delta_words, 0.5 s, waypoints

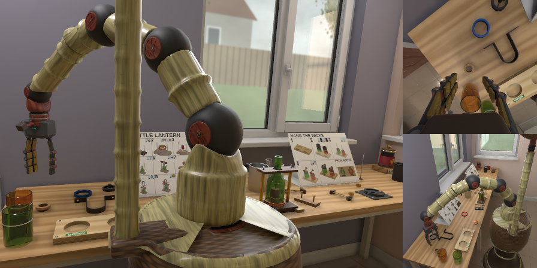R -568 324 1004, 1 100 0, 99 -1 -16, 67. Base. Camera 486, 1 16 99, 100 -6 0

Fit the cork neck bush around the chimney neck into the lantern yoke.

R down 130 tipleft 1 B500500500
